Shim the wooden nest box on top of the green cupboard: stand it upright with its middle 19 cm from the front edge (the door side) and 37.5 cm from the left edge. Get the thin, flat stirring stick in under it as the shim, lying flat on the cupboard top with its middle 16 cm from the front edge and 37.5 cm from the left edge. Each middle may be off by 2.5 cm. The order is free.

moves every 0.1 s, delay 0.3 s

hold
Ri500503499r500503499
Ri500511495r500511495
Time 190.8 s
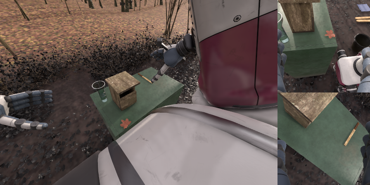C544 R522560358447574542515460590126t500425645i523574647m500574647r477574647e508465293 L414570301577548542548500412126t500576645i523426647m500426647r477426647e380497211

Ri500517491r500517491
Ri500519489r500519489
Ri500514491r500514491
Ri500512491r500512491
Ri500509493r500509493
hold
Rt500501500i500504497m500499500r500504497
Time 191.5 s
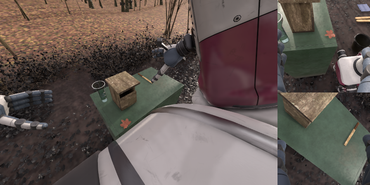C544 R522560358447574542515460590126t500425645i523593637m500574647r477593637e508465293 L414570301577548542548500412126t500576645i523426647m500426647r477426647e380497211

R500505506500501501500t500509500m500491500
R501512515499504502500t500512500m500488500
R502521526498506503500t500511500m500489500
R502527534497508504500t500509499m500490499
R502532539497510505500t500508499m500489499
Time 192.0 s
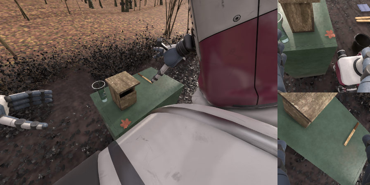C544 R522560359447573542516460590126t500426645i523603629m500571647r477603629e509466294 L414570301577548542548500412126t500576645i523426647m500426647r477426647e380497212

R502534541497511506500t500507500m500489500
R502535542497511506500t500506500m500488500
R502535544497511505500t500507500m500487500
R502535544497511505500t500508500m500488500
R502535544497511506500t500509500m500488500e509533536
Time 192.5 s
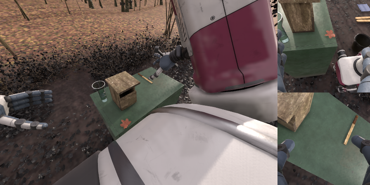C544 R523575377447571546532467589094t500441645i523603629m500553646r477603629e513474316 L414570301577548542548500413126t500576645i523426647m500426647r477426647e380497211

R503535543497511506500t500509500m500488500e509535533
R503536543497511505500t500509500m500488500
R502535544498511505500t500509500m500488500
R502535544498511506500t500509500m500495500
R502535543497511506500t500510500m500495500
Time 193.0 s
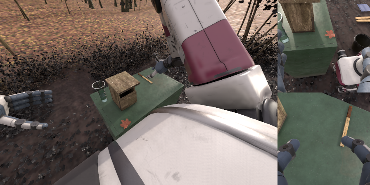C544 R525594400449569551552477583067t500451645i523603629m500535647r477603629e519491336 L414570301577548542548500413126t500576645i523426647m500426647r477426647e380497211

R502535543497511505500t500511500m500496500
R502532541497511505500t500512500
R501529537498510505500t500512500
R501524530499508504500t500504499m500494499
R501517522499506502500t500510497i500497503m500483495r500497503
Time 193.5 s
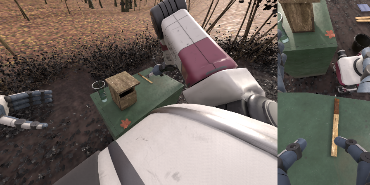C544 R526612424453568556568488572044t500463645i523603629m500525647r477603629e526511349 L414570301577548542548500413126t500576645i523426647m500426647r477426647e380497211

R500510513499503501500t500503499i500499500m500497499r500499500
R499504505500501501500t500510498i500498502m500492497r500498502
Rt500501501i500502498m500510503r500502498
hold
Ri500501499r500501499
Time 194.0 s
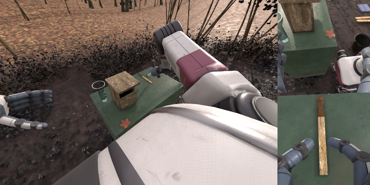C544 R527624438456567559577495563020t500475644i523601631m500513644r477601631e531526354 L414570301577548542548500413126t500576645i523426647m500426647r477426647e380497211

R497504503i500502498r500502498
R493510507
R490517511
R488522514
R488523514
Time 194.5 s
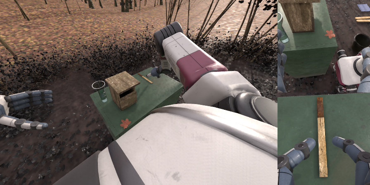C544 R526624439456567560578495563028t500477645i523601631m500522647r477601631e531527354 L414570301577548542548500412126t500576645i523426647m500426647r477426647e380497211

R492521510
R495518506
R498514503
R499509501
R500507500500500499500
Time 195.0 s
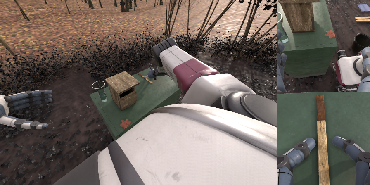C544 R521635445456567560577495563028t500477645i523601631m500522647r477601631e531541355 L414570301577548542548500412126t500576645i523426647m500426647r477426647e380497211

Rt500498501
hold
Ri500502498m500498500r500502498
R501505500t500503501m500494500
R501504500
Rt500503501i500502498m500494500r500502498
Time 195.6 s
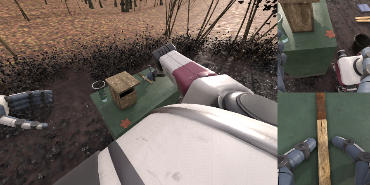C544 R520638446455566560577496563027t500478644i523601631m500522647r477601631e531545355 L414570301577548542548500412126t500576645i523426647m500426647r477426647e380497212

R501504501t500504501m500494500
Rt500505500m500494499
Rt500505500m500494500
Rt500506500m500494500
Rt500506500m500495500
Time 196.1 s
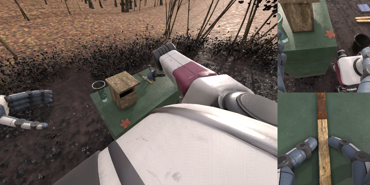C544 R520638446455566560577495563017t500480645i523600631m500514647r477600631e531545355 L414570301577548542548500412126t500576645i523426647m500426647r477426647e380497212

Rt500503500m500499500
Rt500506497i500501499m500491495r500501499
Rt500506497i500499500m500491496r500499500
Rt500508497i500499501m500490496r500499501
Ri500499501r500499501
Rt500508497m500490496
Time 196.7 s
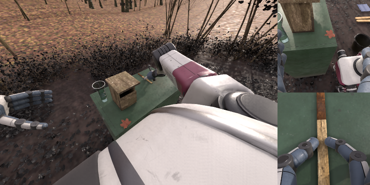C544 R520638446455566560577495563008t500483645i523600632m500508646r477600632e531545355 L414570301577548542548500412126t500576645i523426647m500426647r477426647e380497212

Rt500509497i500499501m500489496r500499501
R501499500t500510497i500498502m500488495r500498502
R501491499i500497502m500487494r500497502e493490499
R501485491500496499500t500509497i500497502m500487494r500497502e493481499
R501482479501491499500t500509496i500497502m500487493r500497502
R503486467501486500500t500507497i500493504m500490495r500493504
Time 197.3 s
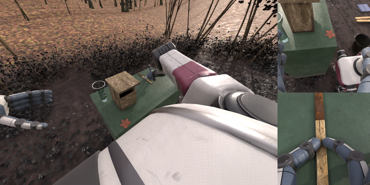C544 R520637446456567560577495563001t500486644i523596635m500505645r477596635e531544355 L414570301577548542548500412126t500576645i523426647m500426647r477426647e380497211

R504494459500483500500t500509497i500493504m500488494r500493504
R504499456500481500500t500510496i500493504m500485493r500493504
R504499454500480500500t500512495i500493504m500483491r500493504
R504499453500480500500t500513494i500493504m500481490r500493504
R504499454500480500500t500514493i500493504m500480488r500493504
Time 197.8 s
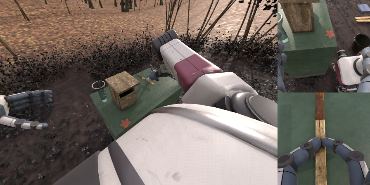C544 R521631430445567550562493578001t500486644i523588640m500504645r477588639e530533354 L414570301577548542548500412126t500576645i523426647m500426647r477426647e380497211

R504499454500479500500i500494503r500494503
R504499454500479499500
R501501457500481499500
R495503463500483500500
R490506474500488500500
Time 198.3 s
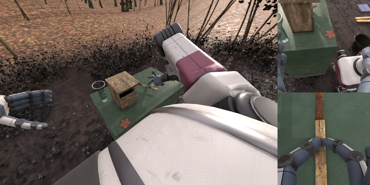C544 R523630405431567528531491595000t500486644i523579645m500504645r477579645e531527354 L414570301577548542548500412126t500576645i523426647m500426647r477426647e380497211

R486508488499494500500
R487506497t500512495m500483491r500499500
Rt500507497i500499500m500490495
Rt500506498m500493496
hold
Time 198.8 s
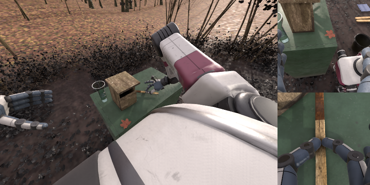C544 R518633392427567513510491599000t500486644i523578645m500504645r477578645e528527353 L414570301577548542548500412126t500576645i523426647m500426647r477426647e380497211

hold
R500503501
R501507501
R501510501
R501510501
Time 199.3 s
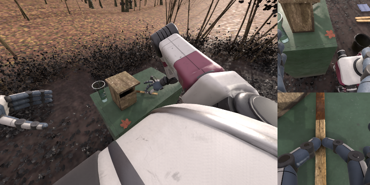C544 R517633392427567513510491599001t500486645i523577645m500504645r477577645e528528353 L414570301577548542548500412126t500576645i523426647m500426647r477426647e380497211

R500507501
R500503500
R500502500500500500500t500507497i500501500m500490495
Rt500509496m500488494
Rt500510495m500490495
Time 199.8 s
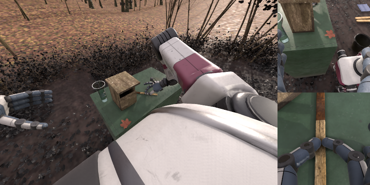C544 R518637392427567514510491599001t500486645i523577645m500504645r477578645e529531354 L414570301577548542548500412126t500576645i523426647m500426647r477426647e380497212

Rt500506498m500491496
Rt500490505i500498501m500511505r500499501
Rt500463507i500497501m500539508r500498501
Rt500447503i500496501m500564503r500497501
R500502500t500450499i500497501m500553499r500497501
Rt500462496m500532495r500498501
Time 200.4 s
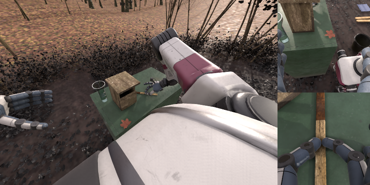C544 R518637392427567514510490599001t500486645i523578645m500505646r477578645e529531354 L414570301577548542548500412126t500576645i523426647m500426647r477426647e380497212

Rt500473494m500518495
Rt500477492
Rt500482492i500499500m500505498r500497501
R501495498500500500500t500501497i500490500m500493499r500489501
R502483497t500511500i500488500m500489499r500486501
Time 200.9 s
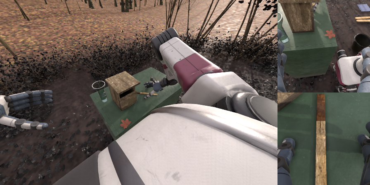C544 R518636392426566513510491599114t500436649i523574646m500567649r477575646e529531354 L414570301577548542548500412126t500576645i523426647m500426647r477426647e380497212

R501472490500503504500t500515501i500489500m500490499r500488500
R500466480502506508500t500512500i500489499m500490499r500489499
R500469471503509511500t500509500i500489500m500489500r500489500
R499477466503511513500t500507500i500488500m500488500r500488500
R497483465503512514500t500506500i500488500m500488500r500488500
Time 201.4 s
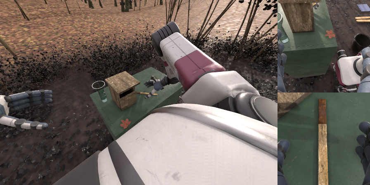C544 R518630390426565515512491599111t500434645i523562647m500562647r477563647e529525353 L414570301577548542548499412126t500576645i523426647m500426647r477426647e380497211

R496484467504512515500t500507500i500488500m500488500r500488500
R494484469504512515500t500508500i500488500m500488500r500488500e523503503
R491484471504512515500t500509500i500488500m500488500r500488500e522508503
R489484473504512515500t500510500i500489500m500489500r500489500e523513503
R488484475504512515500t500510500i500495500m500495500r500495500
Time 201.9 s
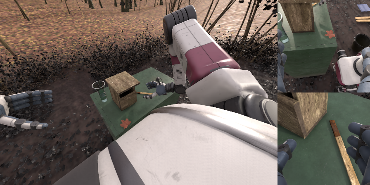C544 R517617374418545535534489593084t500444645i523546647m500546647r477546647e539515352 L414570301577548542548500412126t500576645i523426647m500426647r477426647e380497211

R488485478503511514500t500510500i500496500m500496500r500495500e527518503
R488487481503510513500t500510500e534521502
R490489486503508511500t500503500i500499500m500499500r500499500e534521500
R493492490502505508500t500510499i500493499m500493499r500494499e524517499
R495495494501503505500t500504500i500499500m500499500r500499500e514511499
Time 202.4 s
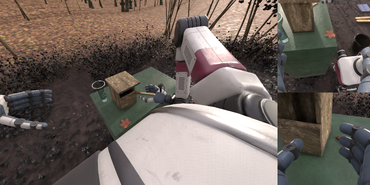C544 R511608360420520557557495582060t500456645i523533647m500534647r477534647e551521354 L414570301577548542548500412126t500576645i523426647m500426647r477426647e380497211

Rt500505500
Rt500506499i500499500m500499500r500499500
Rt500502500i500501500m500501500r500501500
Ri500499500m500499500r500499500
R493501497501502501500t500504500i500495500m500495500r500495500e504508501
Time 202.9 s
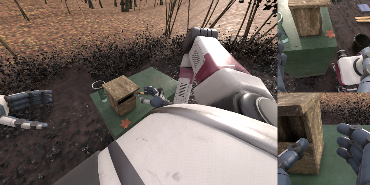C544 R508604356425509565566500576047t500465645i523530646m500530647r477530646e562529354 L414570301577548542548500412126t500576645i523426647m500426647r477426647e380497211

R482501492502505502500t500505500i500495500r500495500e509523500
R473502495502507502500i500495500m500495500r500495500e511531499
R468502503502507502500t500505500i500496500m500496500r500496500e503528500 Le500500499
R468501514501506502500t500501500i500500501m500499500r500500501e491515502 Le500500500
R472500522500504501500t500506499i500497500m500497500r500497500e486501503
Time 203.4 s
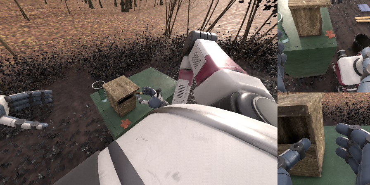C544 R504604354427506568568500573040t500470645i523527646m500527647r477527646e564533354 L414570301577548542548500412126t500576645i523426647m500426647r477426647e380497211

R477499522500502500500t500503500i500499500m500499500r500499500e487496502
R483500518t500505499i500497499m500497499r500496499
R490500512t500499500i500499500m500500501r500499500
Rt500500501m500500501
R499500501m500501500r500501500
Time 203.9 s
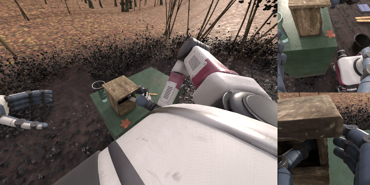C544 R490604362434503575575500566030t500475644i523523647m500523646r477523647e561540355 L414570301577548542548500412126t500576645i523426647m500426647r477426647e380497211

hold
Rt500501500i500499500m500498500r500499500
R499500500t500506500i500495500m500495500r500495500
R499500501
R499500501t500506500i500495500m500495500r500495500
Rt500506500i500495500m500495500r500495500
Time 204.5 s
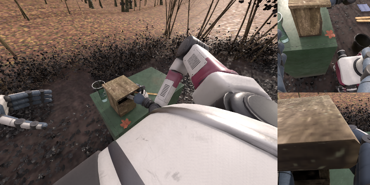C544 R487604365434503575575500566029t500476645i523522647m500523646r477522647e559538355 L414569301577548542548500412126t500576645i523426647m500426647r477426647e380497211

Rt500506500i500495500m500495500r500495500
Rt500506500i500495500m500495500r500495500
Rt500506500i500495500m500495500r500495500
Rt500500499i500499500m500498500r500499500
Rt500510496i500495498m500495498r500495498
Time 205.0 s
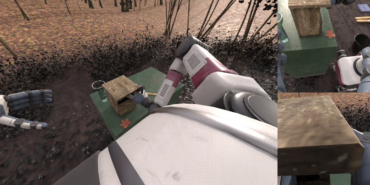C544 R486604365434503575575500566014t500483645i523515647m500515647r477515647e559538355 L414569301577548542548500412126t500576645i523426647m500426647r477426647e380497211

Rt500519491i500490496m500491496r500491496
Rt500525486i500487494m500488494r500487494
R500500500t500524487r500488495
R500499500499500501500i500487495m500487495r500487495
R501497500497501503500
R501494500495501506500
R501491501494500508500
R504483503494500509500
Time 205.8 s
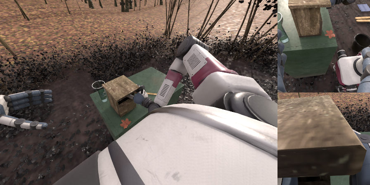C544 R486604365434504575575501566008t500487645i523512646m500513646r477513646e559538355 L414569301577548542548500412126t500576645i523426647m500426647r477426647e380496211

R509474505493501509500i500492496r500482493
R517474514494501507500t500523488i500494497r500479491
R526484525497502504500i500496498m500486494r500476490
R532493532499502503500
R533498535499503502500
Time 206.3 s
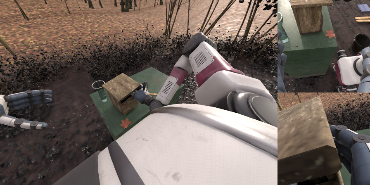C544 R488598366434504575575517564009t500487645i523508645m500513647r477519648e568534353 L414569300577548542548499412126t500576645i523426647m500426647r477426647e380496211

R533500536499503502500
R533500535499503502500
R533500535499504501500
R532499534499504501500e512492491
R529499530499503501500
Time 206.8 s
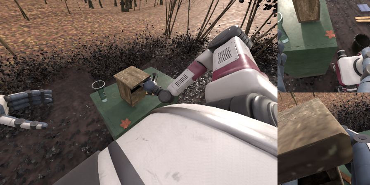C544 R504594383437504578576520561009t500487644i523509645m500514647r477519648e589529344 L414569300577548542548499412126t500576645i523426647m500426647r477426647e380496211

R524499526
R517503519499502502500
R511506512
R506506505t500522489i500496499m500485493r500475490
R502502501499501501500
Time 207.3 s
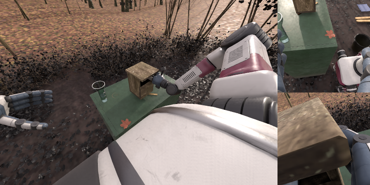C544 R520596400440505580579520558009t500487644i523508645m500514647r477519648e595526339 L414570301577548542548499412126t500576645i523426647m500426647r477426647e380497211

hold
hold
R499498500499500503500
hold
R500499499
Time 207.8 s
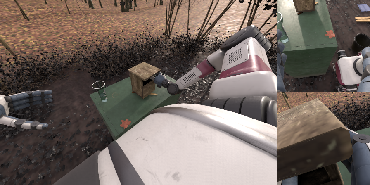C544 R523598403442505581580520556009t500487644i523509646m500513647r477519648e596528339 L414570301577548542548499412126t500576645i523426647m500426647r477426647e380497211

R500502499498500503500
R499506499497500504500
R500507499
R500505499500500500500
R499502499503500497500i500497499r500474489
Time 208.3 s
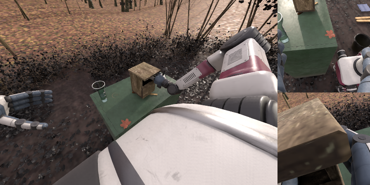C544 R523599404442504581580522556009t500487644i523508646m500513647r477519648e596529339 L414570301577548542548500412126t500576645i523426647m500426647r477426647e380497211

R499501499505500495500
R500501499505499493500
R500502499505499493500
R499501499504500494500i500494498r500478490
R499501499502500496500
